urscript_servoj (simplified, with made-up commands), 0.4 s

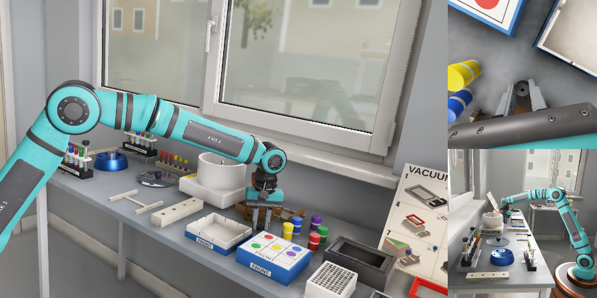R joints 48 27 81 0 72 -74, 630 -632 15, 0 -1 -100, -45 90 -1, 25. Camera -383 -913 533, 89 38 -26, 41 -90 10
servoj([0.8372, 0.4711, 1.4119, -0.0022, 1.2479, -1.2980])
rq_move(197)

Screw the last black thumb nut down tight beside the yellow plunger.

servoj([0.8347, 0.4505, 1.3646, -0.0022, 1.3175, -1.3044])
rq_move(254)
